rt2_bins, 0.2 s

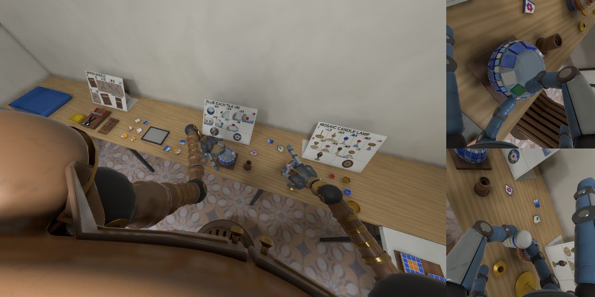R 571 -228 253, 65 37 -67, 50 -87 0, 26, tips 0 -22 178, 127 0 173, 0 23 179, -116 0 177. L 623 210 98, 4 -67 -75, 23 -72 65, 30, tips 0 23 162, 137 0 165, 0 -26 164, -137 0 165. Base. Head 18 57. Camera 101 20 1040, 51 17 -84, 31 -95 0

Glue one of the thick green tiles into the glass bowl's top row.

0 128 128 128 128 128 128 240 128 128 128 128 128 128 128 128 128 128 128 128 127 132 132 128 128 128 211 128 128 128 131 128 125 128 130 127 125 128 125 128 128 128 128 128
